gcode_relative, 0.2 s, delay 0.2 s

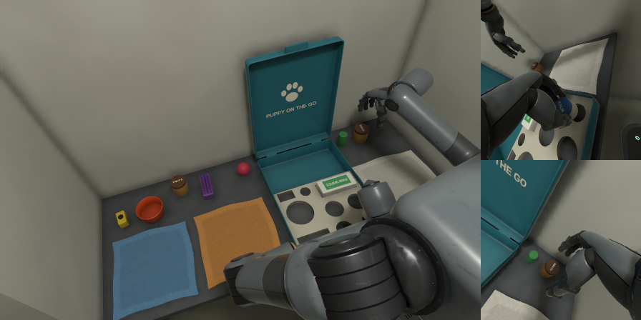R 556 -324 178, 0 1 -100, 99 -14 -1, 80, tips 17 -2 124, 28 94 125, 6 95 125, -17 95 121. L 294 -122 103, 1 1 -100, -61 80 0, 35, tips 17 -19 124, 26 -71 124, 6 -71 125, -14 -43 56. Base. Camera 6 382 930, 61 -23 -76, -44 -89 -9

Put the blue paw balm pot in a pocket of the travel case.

T2 G91 G1 X-0.5 Y-0.1 Z-0.7 A0.0 B0.0 C0.0 S20.3
